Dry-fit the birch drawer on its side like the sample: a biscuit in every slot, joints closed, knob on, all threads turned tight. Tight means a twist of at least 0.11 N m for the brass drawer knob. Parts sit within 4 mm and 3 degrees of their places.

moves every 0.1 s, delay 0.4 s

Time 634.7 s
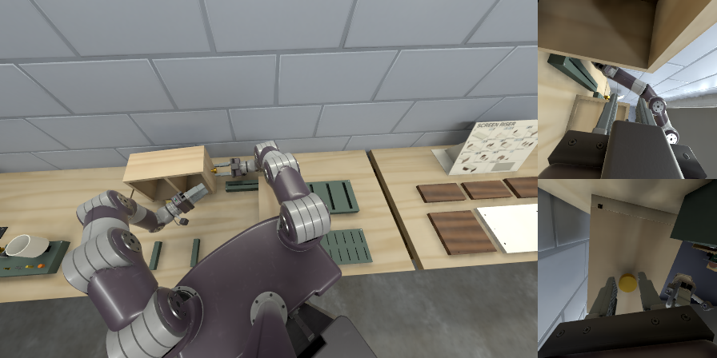C561 R432697373401499486513544411038e500635353 L431676339575500566500400500034e398610287 E466560

R500498499555501509500
R500498498555500509500
R501498498555500508500
R501499499556500508500
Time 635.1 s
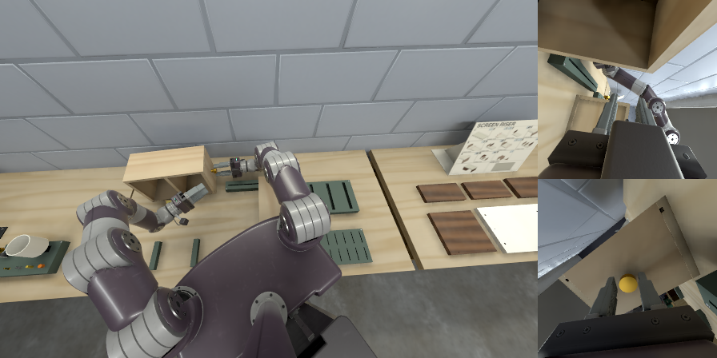C561 R432697374401500486504595468038e500635352 L431676339575500566500400500034e398610287 E466560

R501499499555500508500
R500498499555500508500
R500498498555501508500e500501497
R500499498555500509496
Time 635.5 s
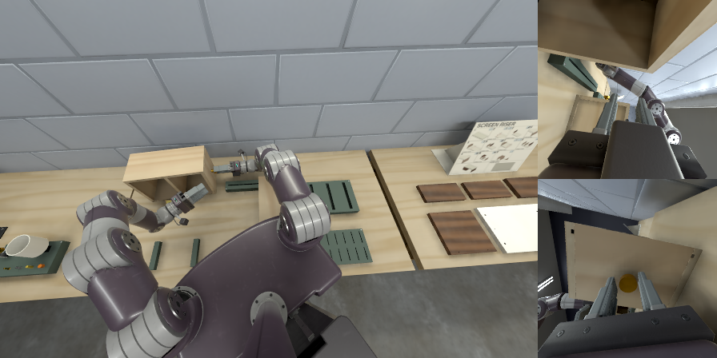C561 R432696373401499486493589545038e501636350 L431676339575500566500400500034e398610287 E466560

R501499498555500508500
R501499498551500508496
R500498498533500505500
R500499499513500502496
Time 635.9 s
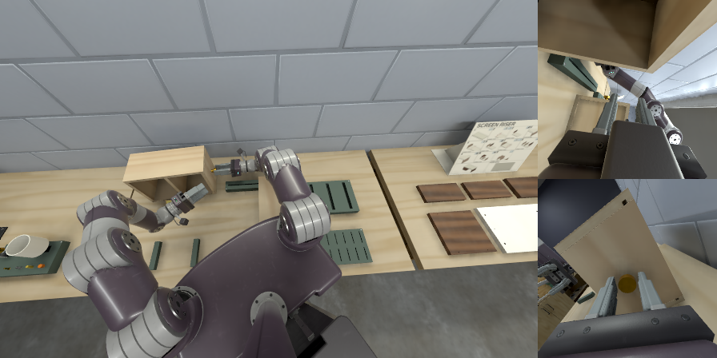C561 R432696373401500486487529595038e501637348 L431676339575500566500400500034e398610287 E466560

hold
R500498499500500500496
hold
hold
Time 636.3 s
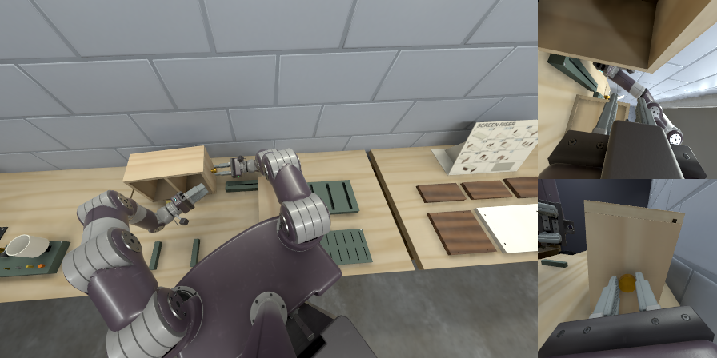C561 R432697373401499486486470594030e502638346 L431676339575500566500400500034e397610287 E466560

R500498499478500497500
R500498500456500494500
R500499500445500492500
R500499500445500492500
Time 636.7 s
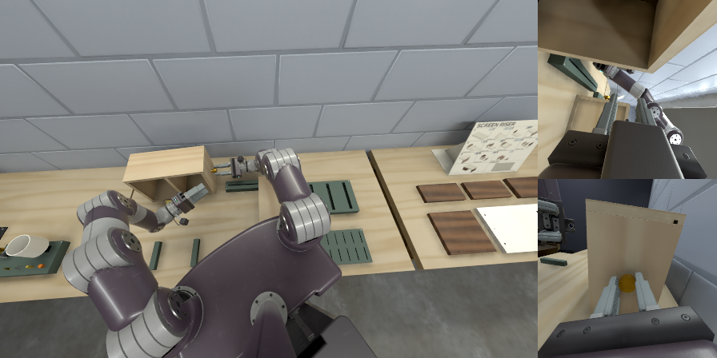C561 R432696373401500486486470594029e502638346 L431676339575500566500400500034e398610287 E466560

R500499500445500492500
R500499500445500492500
R500499499445500492500
R500499499445500493500
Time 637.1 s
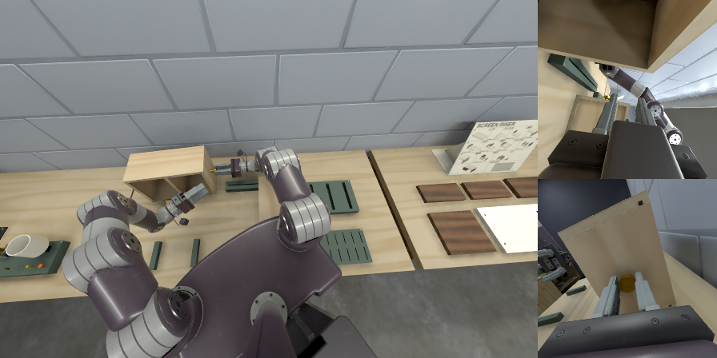C561 R432697373401500486486530594029e501637348 L431676339575500566500400500034e397610287 E466560

R500499499445499493500
R500499499445499493500
R500499499445500492500
R500499499445500492500
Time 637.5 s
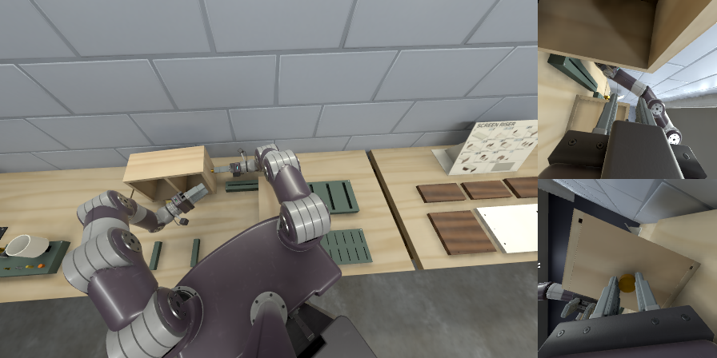C561 R432697374401500486494589544029e501636350 L431676339575500566500400500034e398610287 E466560

R500499498445500492500
R500499498445500492500
R500499498444500492500
R500498498448499493500
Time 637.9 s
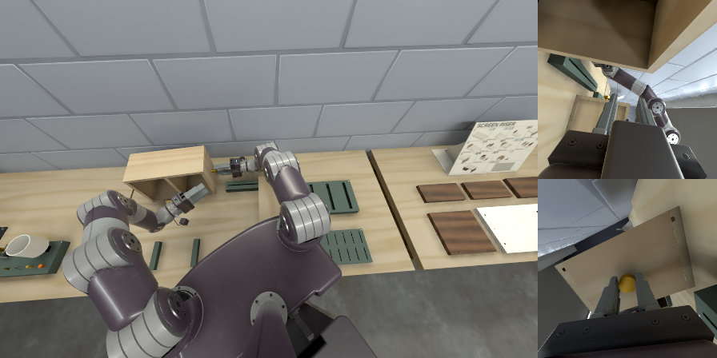C561 R432697374401500486504594467029e500636351 L431676339575500566500400500034e398610287 E466560

R500498499467500496500
R500498499
R500498499498500500500
hold
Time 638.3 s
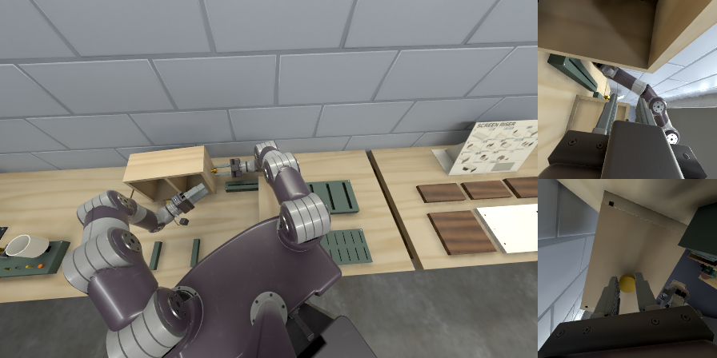C561 R432697373401500486513541410029e500635352 L431676339575500566500400500034e398610287 E466560

hold
R500498499502500501510
R500498499507500501509
R501499499523500503500
R501499499540500506500
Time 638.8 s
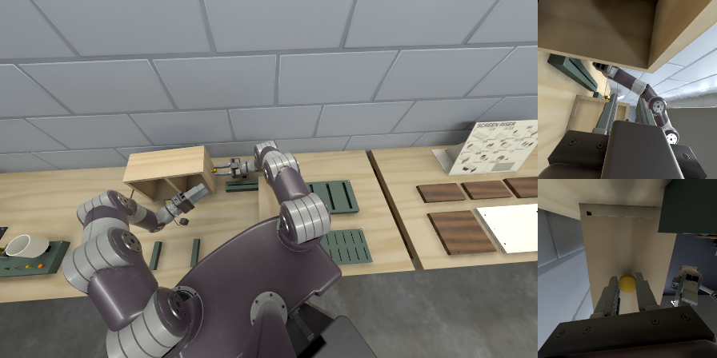C561 R432697373401500486514522403029e500635352 L431676339575500566500400500034e398610287 E466560

R500499499550500508500
R500499499554500508500
R500498500555500508500
R501498499555501508500
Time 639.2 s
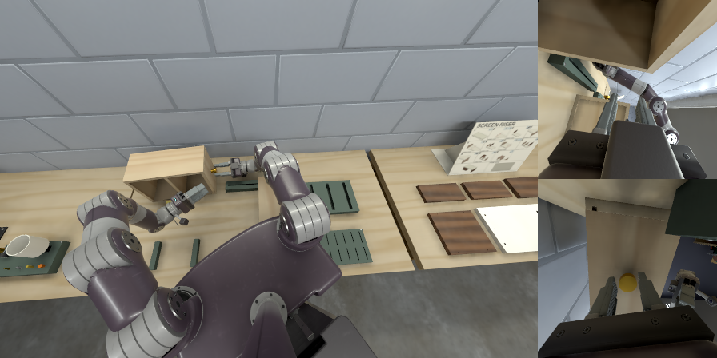C561 R432697373401500486513536408038e500635353 L431676339575500566500400500034e398610287 E466560

R501498499555501508500
R500498499555500508500
R500498499555500508500e500502499
R500499498555500508500
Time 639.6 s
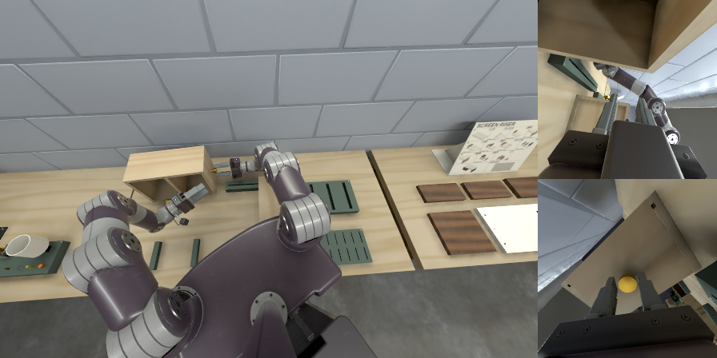C561 R432697374401499485506591458038e500636351 L431676339575500566500400500034e398610287 E466560

R501498498555500508500
R501498499556500509500
R501498499556500509500
R500499498555500508496
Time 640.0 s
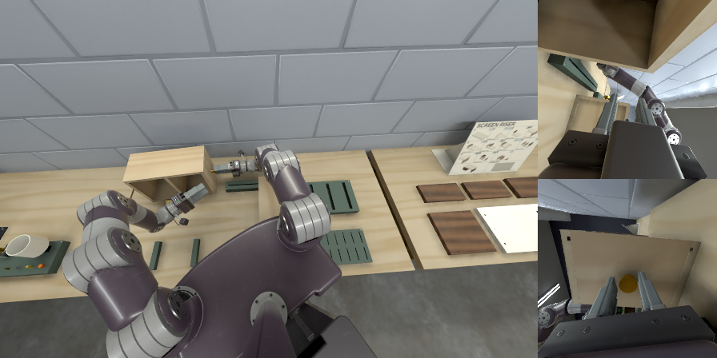C561 R432697374401500486495593535038e500636350 L431676339575500566500400500034e397610287 E466560

R500499498555500508500
R500499498551500508496
R501499498533500505500
R500499499513500502496
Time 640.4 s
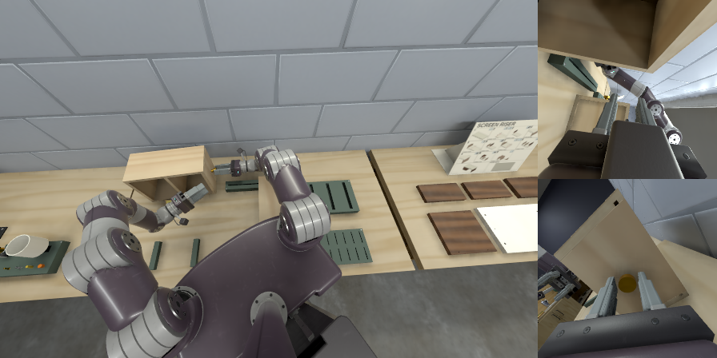C561 R432696374401499486486538591038e501637348 L431676339575500566500400500034e398610287 E466560

R500499499
R500499499499500500496
hold
hold
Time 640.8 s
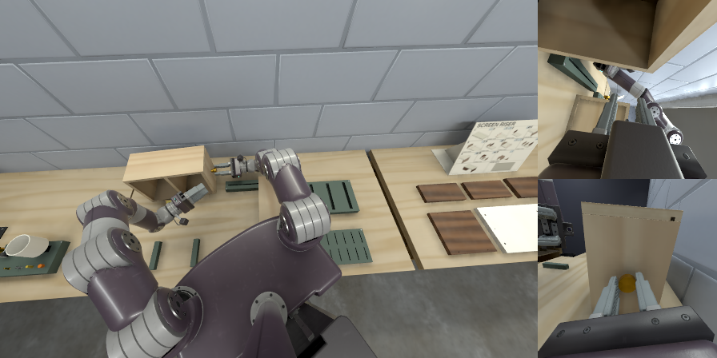C561 R432696373401499485486470594029e502638346 L431676339575500566500400500034e397610287 E466560

R500499500478500497500
R500499500456500493500
R500499500446500492500
R500499500445500492500
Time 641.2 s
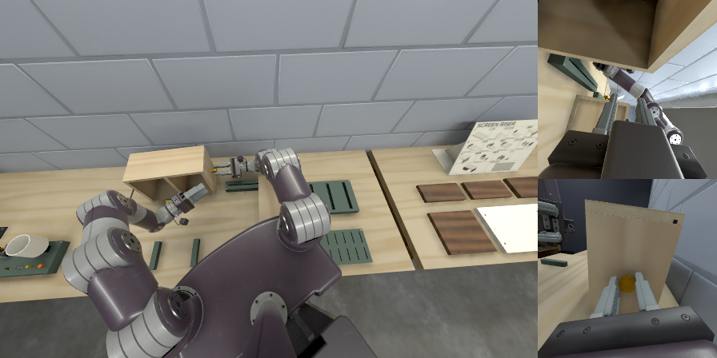C561 R432696373401499485486471595029e502638346 L431676339575500566500400500034e397610287 E466560

R500499500445500492500
R500499499445499492500
R500499499445499492500
R500499499445500492500
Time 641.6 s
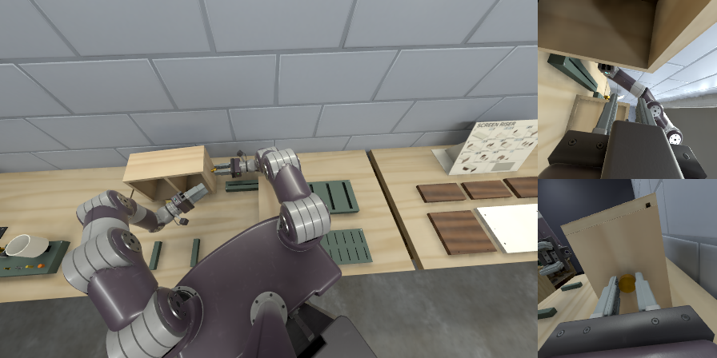C561 R432696373401499486486521597029e501637348 L431676339575500566500400500034e397610287 E466560

R500499499445500492500
R500499499445499492500
R500499499445499492500
R500499498445500492500
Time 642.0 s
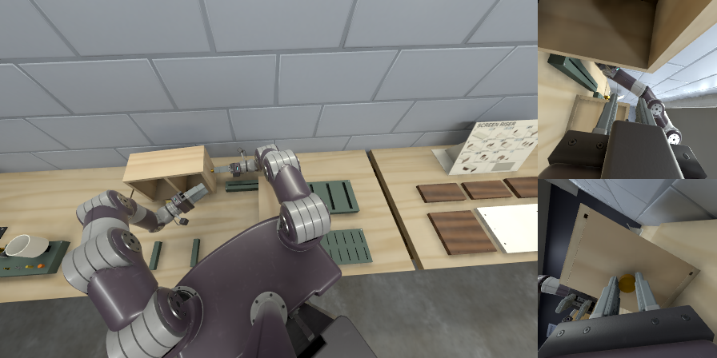C561 R432696374401500486492585552029e500636350 L431676339575500566500400500034e398610287 E466560

R500499498445500492500
R500499498445500493500
R500498498445500492500
R500498498448500493500
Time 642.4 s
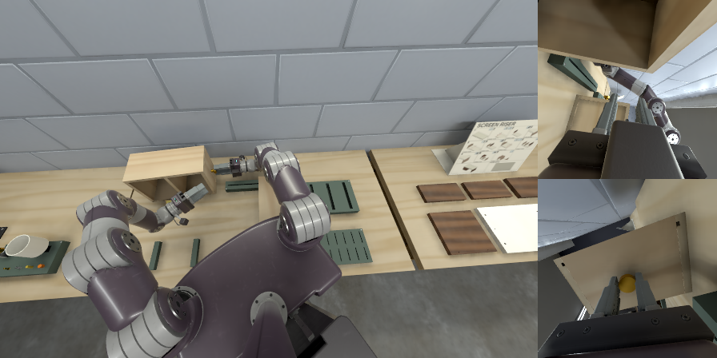C561 R432697374401500485503597476029e500635351 L431676339575500566500400500034e398610287 E466560

R500498499466500496500
R500498499
hold
hold
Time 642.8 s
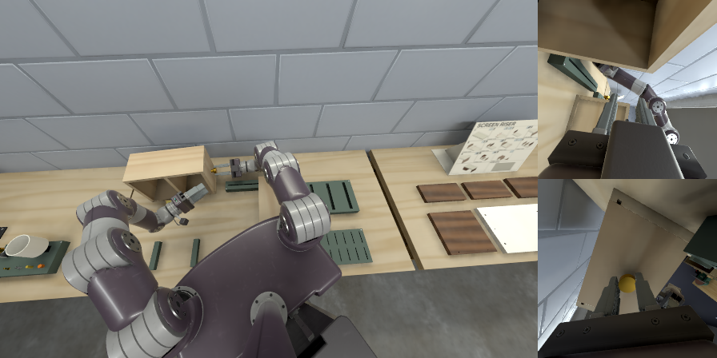C561 R432697373401500486512550414029e500635352 L431676339575500566500400500034e398610287 E466560

hold
R500498499502500501510
R500498499506500501509
R500498499523500503500
R501499499540500506500
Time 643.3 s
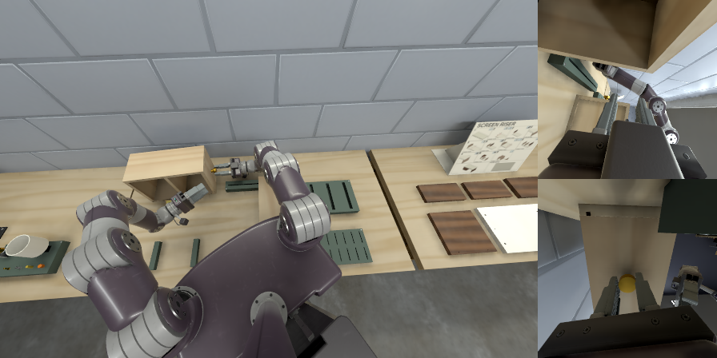C561 R432697373401500486514521403029e499635352 L431676339575500566500400500034e398610287 E466560

R501499499551500508500
R501499499554500508500
R500498500555501508500
R500498500555501508500
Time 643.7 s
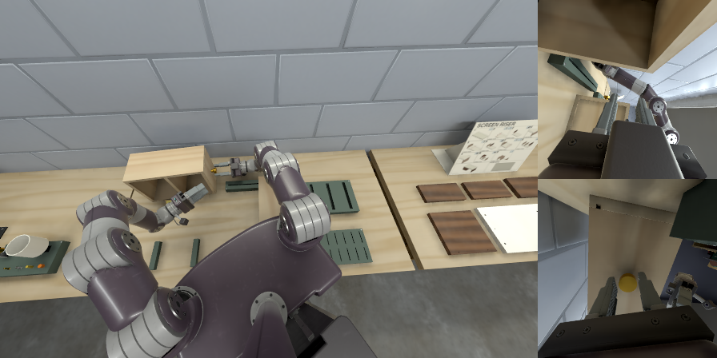C561 R432697373401500486513543411038e499635353 L431676339575500566500400500034e398610287 E466560

R500498499555500508500
R500498499555500508500
R500498498555500508500e500502498
R501498498555500508500
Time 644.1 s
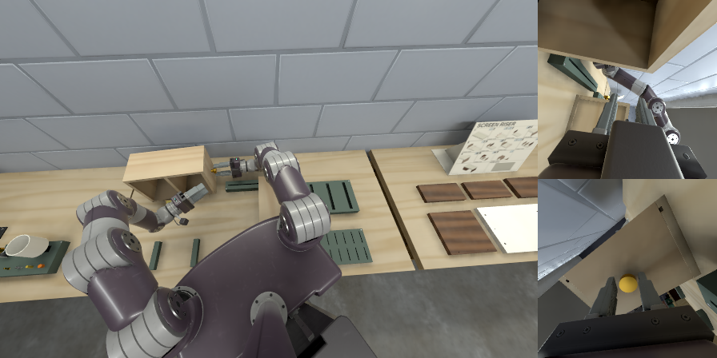C561 R432697374401500486504594466038e500635351 L431676339575500566500400500034e398610287 E466560

R501498499555500508500
R501499499555500509500
R500499498555500509500
R500499498555500508496
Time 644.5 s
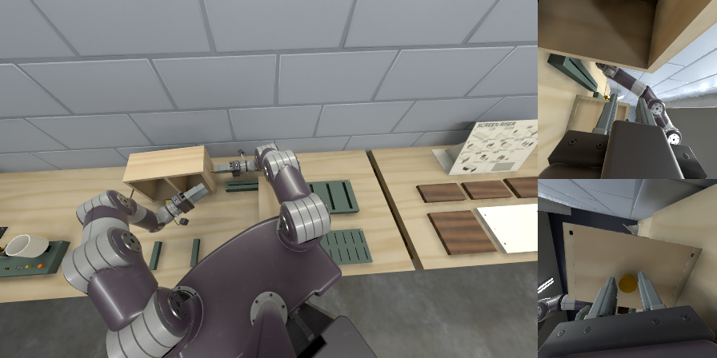C561 R432696373401500486494590544038e500636350 L431676339575500566500400500034e398610287 E466560

R500498498555500508500
R501498498551500508496e501502497
R501499498533500505500
R500499499513500502496
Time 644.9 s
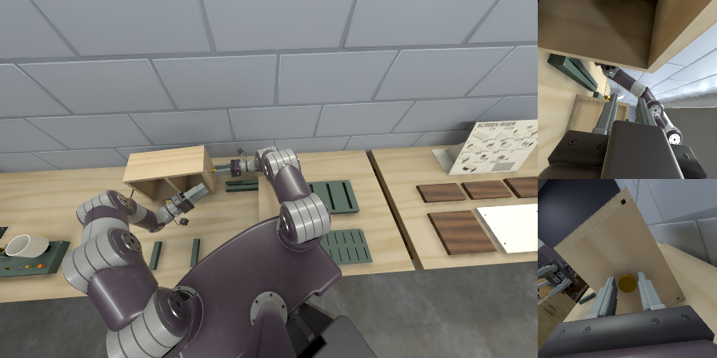C561 R432696373401499486486530594035e501637348 L431676339575500566500400500034e397610287 E466560

hold
R500499499500500500496
hold
hold
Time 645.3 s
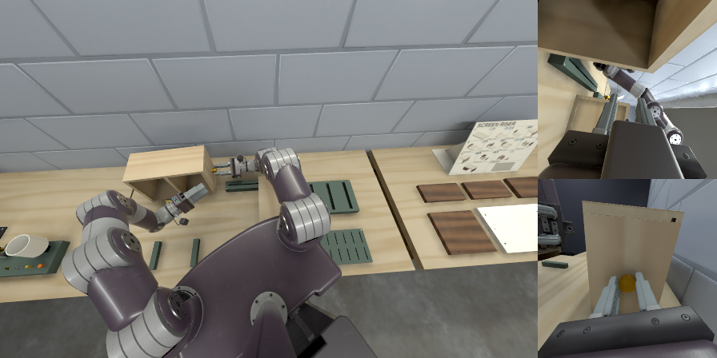C561 R432696373401500486486471595029e501637347 L431676339575500566500400500034e397610287 E466560

R500499499478500497500
R500499500457500494500
R500499500447500492500
R500499500446500492500
R500499500446500492500
R500499499446500492500
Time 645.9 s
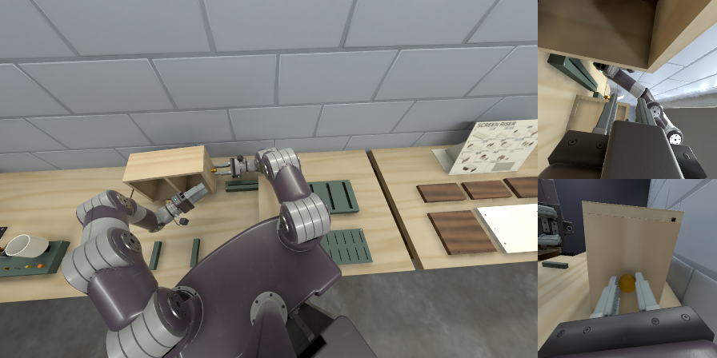C561 R432696373401499486486482597029e501637347 L431676339575500566500400500034e397610287 E466560

R500499499447499492500
R500499499446499493500
R500499499446500493500
R500499499446500492500
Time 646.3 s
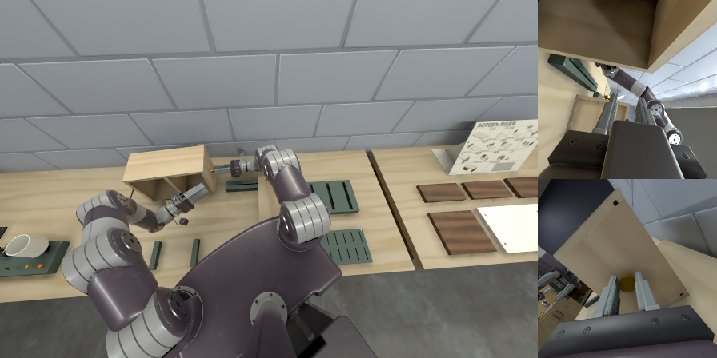C561 R432696374401500486488557582029e501636349 L431676339575500566500400500034e398610287 E466560

R500499499447500492500
R500499498447500493500
R500499498446500493500
R500499498446499493500
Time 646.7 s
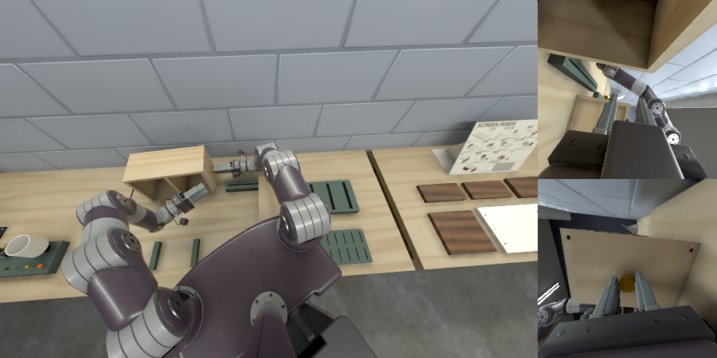C561 R432696374401500486497598518029e500635351 L431676339575500566500400500034e398610287 E466560

R500498498446499493500
R500498498450500493500
R500498499468500495500
R500498499487500498500
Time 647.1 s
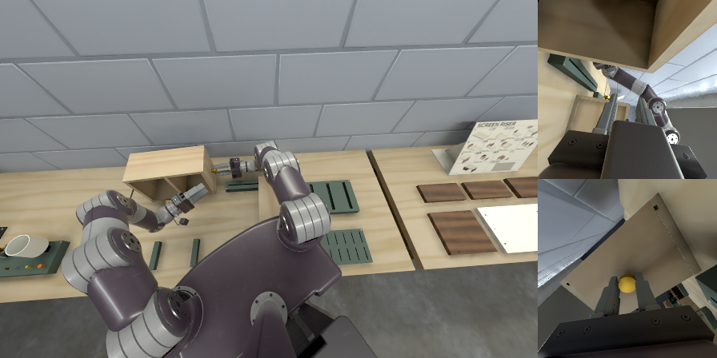C561 R432697373401500486508582444029e500635352 L431676339575500566500400500034e398610287 E466560

hold
hold
hold
hold
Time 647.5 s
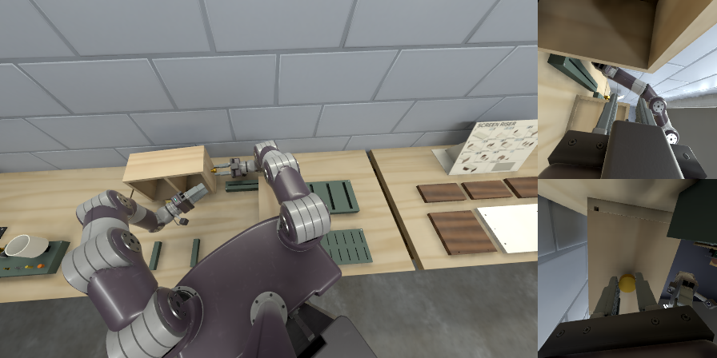C561 R432697373401500486513530406029e499634352 L431676339575500566500400500034e398610287 E466560

R500498499502500501510
R500498499507500502509
R500499499525500504500
R500499499544500506500
R500499499555500508500
R501499499558500509500
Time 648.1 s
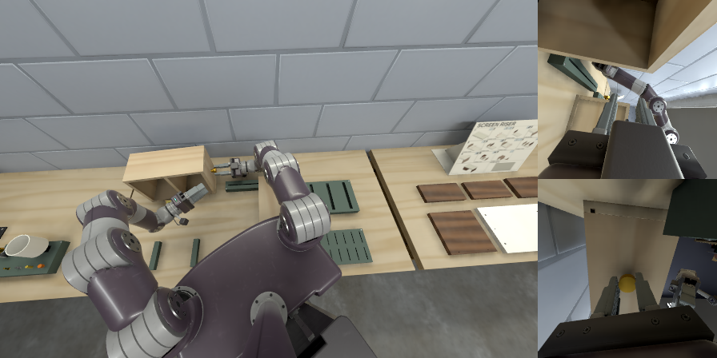C561 R432697373401499486513530405039e499635353 L431676339575500566500400500034e398610287 E466560

R501498499560501509500
R501497499560501509500
R500498499559500508500
R500498499560500508500
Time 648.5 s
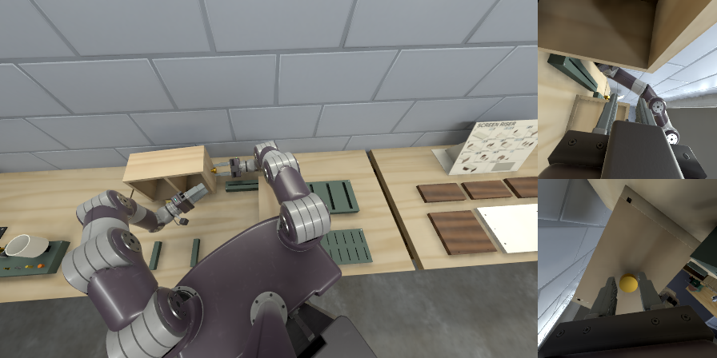C561 R432697373401499486509574433038e500635352 L431676339575500566500400500034e398610287 E466560

R500498499560500509500
R500498498560500509500e500503498
R501498498559500509500
R501499498559500509496
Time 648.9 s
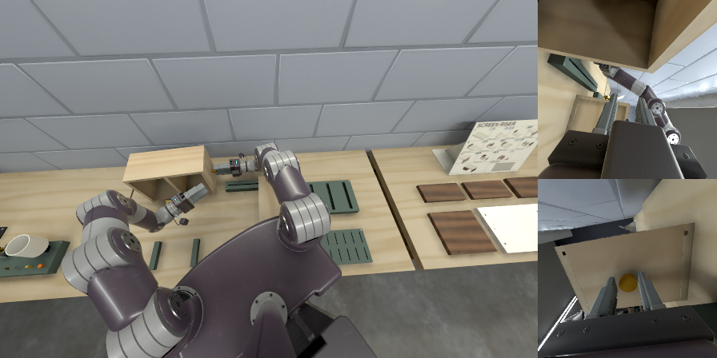C561 R432696374401500486498599512038e500635351 L431676339575500566500400500034e398610287 E466560

R501499498560500509500
R500499498556500509496
R500498499536500506500
R500499499514500502496
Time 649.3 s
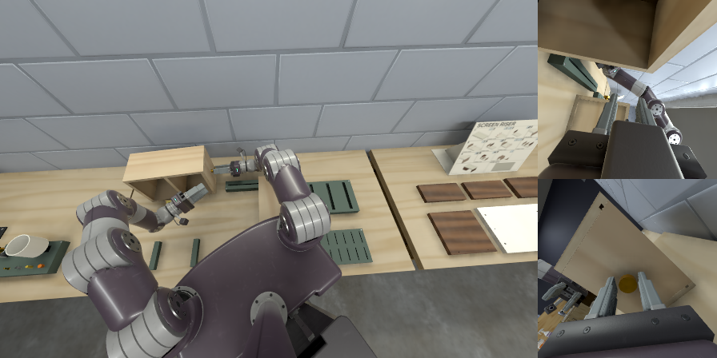C561 R432696373401500486488554583038e501636349 L431676339575500566500400500034e398610287 E466560

hold
hold
R501499499476500497500
R500499500452500493496
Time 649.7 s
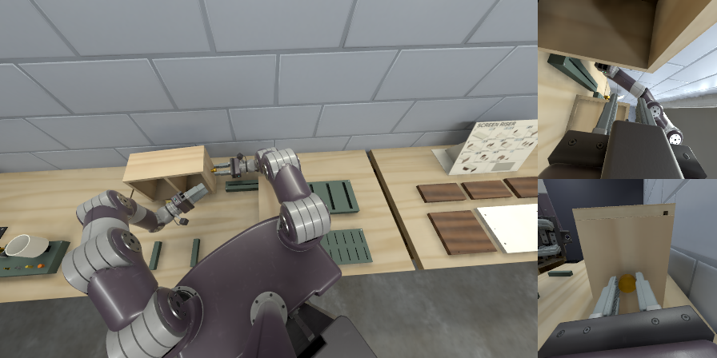C561 R432696373401499485486484598030e501638347 L431676339575500566500400500034e398610287 E466560

R500499500440500491500
R500499500440500491500
R500499499441500491500
R500499499441500491500
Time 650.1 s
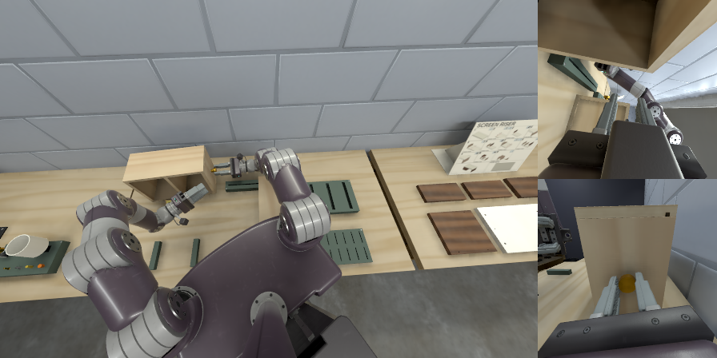C561 R432696373401499486486493599029e501637347 L431676339575500566500400500034e398610287 E466560

R501499499440499492500
R501499499440499492500
R501499498440500492500
R500499498440500491500
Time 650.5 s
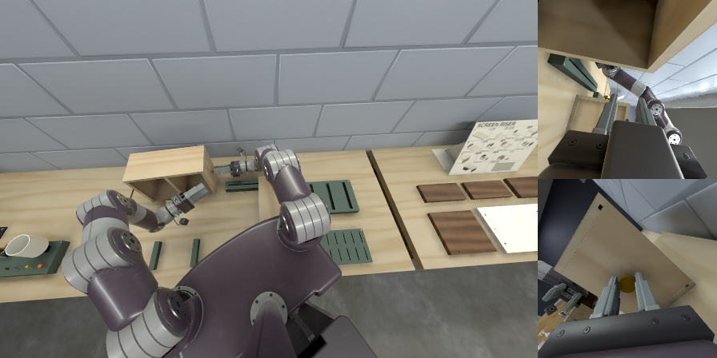C561 R432696374401500486490572569029e500636350 L431676339575500566500400500034e398610287 E466560

R500499498441499492500
R500499498440499492500
R501498498440500492500
R501498498444500492500
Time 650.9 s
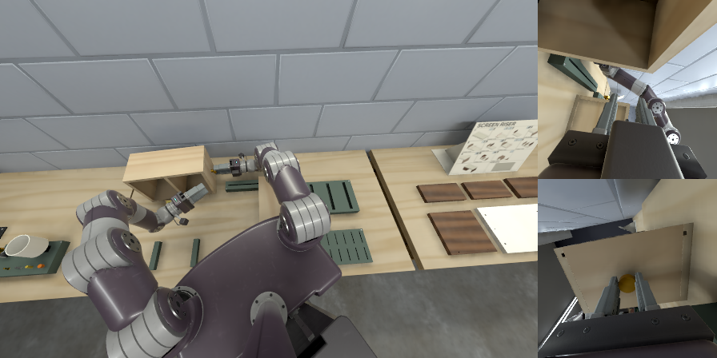C561 R432697374401500486501599489029e500635351 L431676339575500566500400500034e398610287 E466560

R500498498464500495500
hold
hold
R500498499500500501500
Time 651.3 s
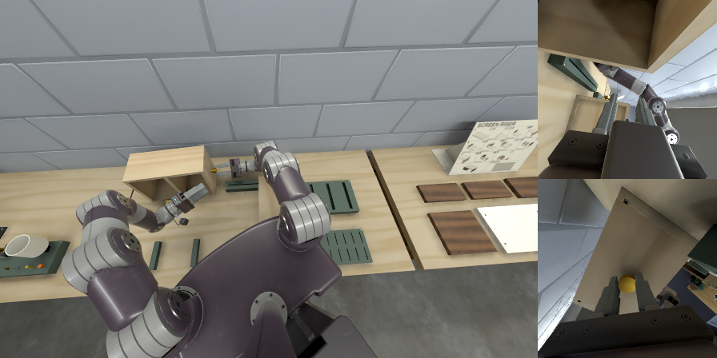C561 R432697373401500486512556418029e499635352 L431676339575500566500400500034e398610287 E466560

hold
hold
hold
hold
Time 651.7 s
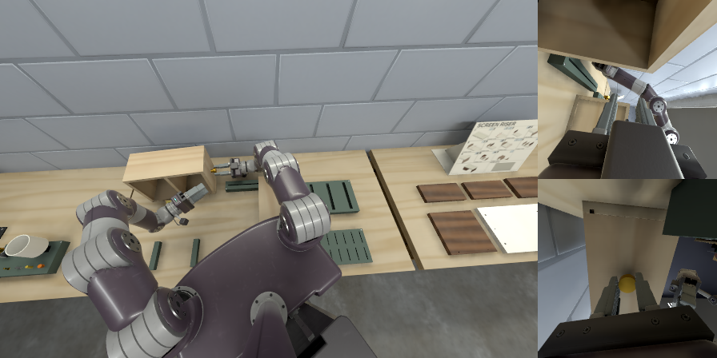C561 R432697373401500486514527405029e499634352 L431676339575500566500400500034e398610287 E466560

R501497499
hold
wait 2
R501497499502500501510
R501497499507500501509
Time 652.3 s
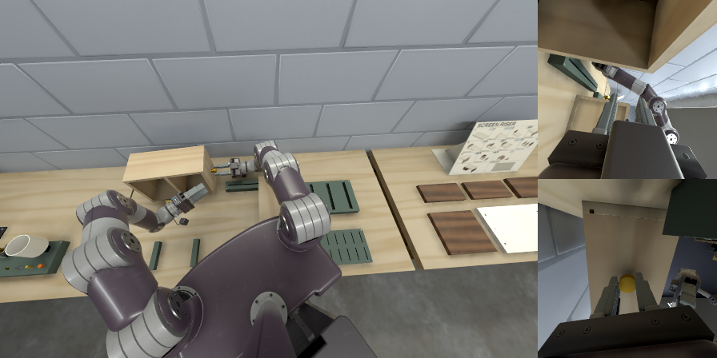C561 R432697373401500486514527405029e499635352 L431676339575500566500400500034e398610287 E466560

R501499499524500504500
R500499500543500507500
R500499500555500508500
R500499499559501508500
R500498499560501509500
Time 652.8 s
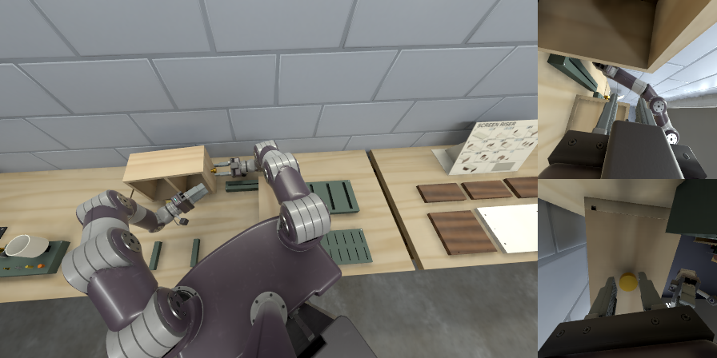C561 R432696373401500486513531406038e499634353 L431676339575500566500400500034e398610287 E466560

R500498499560500509500
R500498499559500509500
R500498499559500509500e501501498
R501498498560500509500
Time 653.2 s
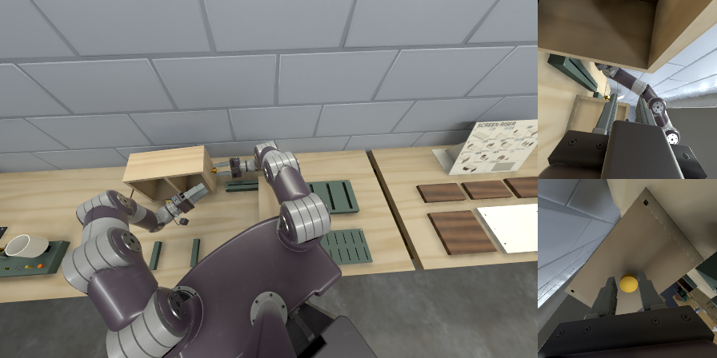C561 R432696374401500486507586449038e500635352 L431676339575500566500400500034e398610287 E466560

R501498498560500509500
R501498498559501509500
R500498498559501509496
R500499498560500509500
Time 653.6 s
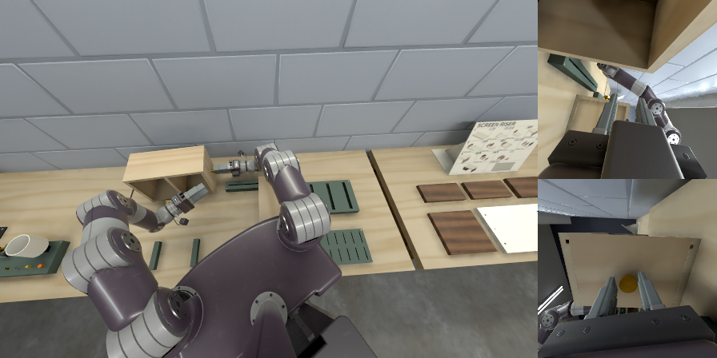C561 R432696374401499486495595532038e500635350 L431676339575500566500400500034e398610287 E466560

R500499499556500508496
R501499499536500505500
R501499499514500502496
hold
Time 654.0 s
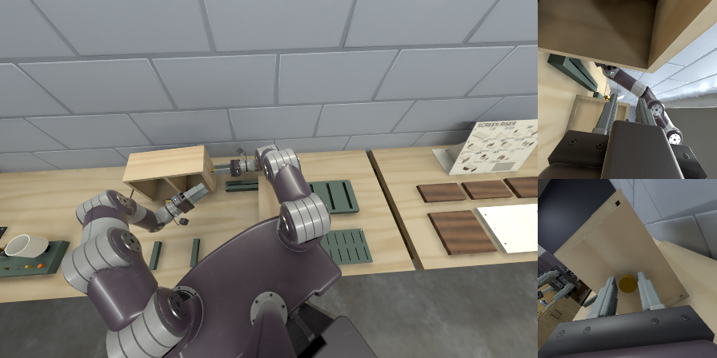C561 R432696373401499486487536592034e501636349 L431675339575500566500400500034e397610287 E466560

R500499500500500500496
hold
hold
R500499500476500496500
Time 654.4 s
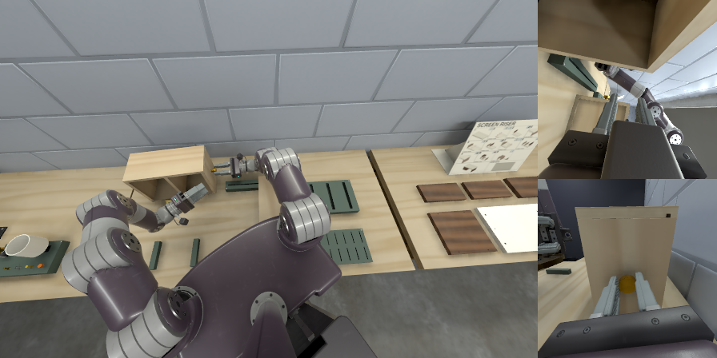C561 R432696373401499486486483597029e501637347 L431675339575500566500400500034e398610287 E466560

R500499500452500493500
R500499500440500491500
R500499500440500491500
R500499499440500492500
R500499499441500492500
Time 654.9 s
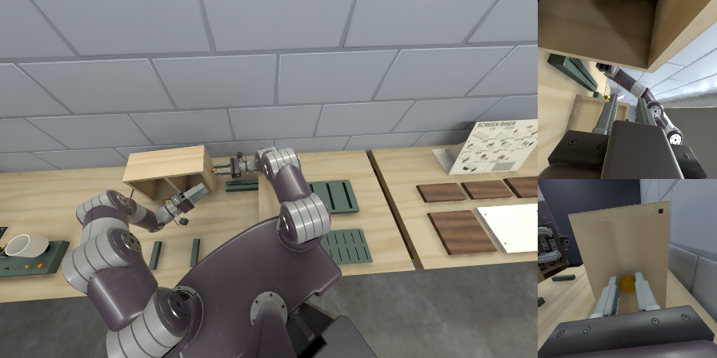C561 R432696373401500486486505599029e501637347 L431675339575500566500400500034e397610287 E466560

R500499499440499492500
R500499498440499492500
R500499498440499492500
R501498498440500492500
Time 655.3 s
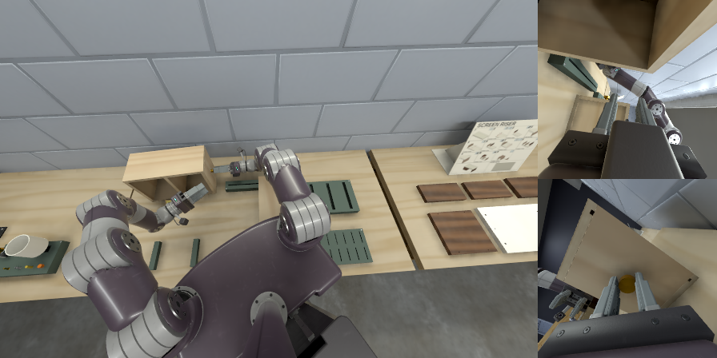C561 R432696374401500486493586551029e500635350 L431675339575500566500400500034e398610287 E466560

R501498498440500492500
R500498498441500492500
R500497498441499492500
R500497498444499493500
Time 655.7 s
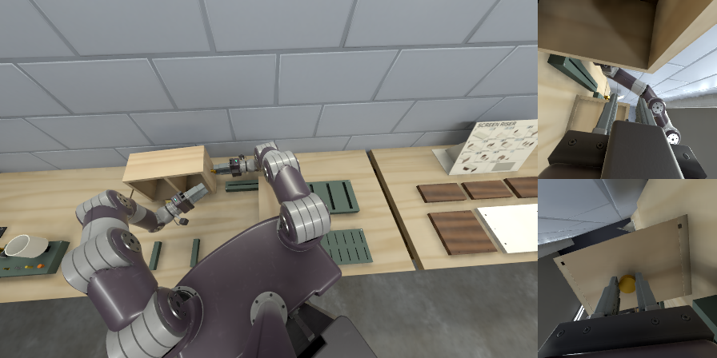C561 R432697373401500486503597478029e500635351 L431675339575500566500400500034e398610287 E466560

R500496499464500496500
R500497499486500499500
hold
hold
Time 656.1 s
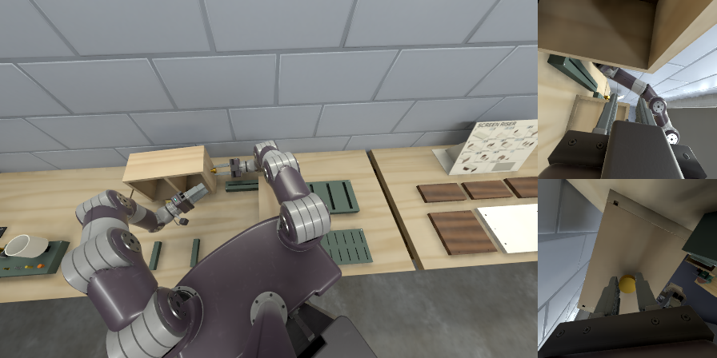C561 R432697373401500486513546412029e499634352 L431675339575500566500400500034e398609287 E466560

R501497499502500501510
R501497499507500502509
R501499498524500504500
R500500499543500506500
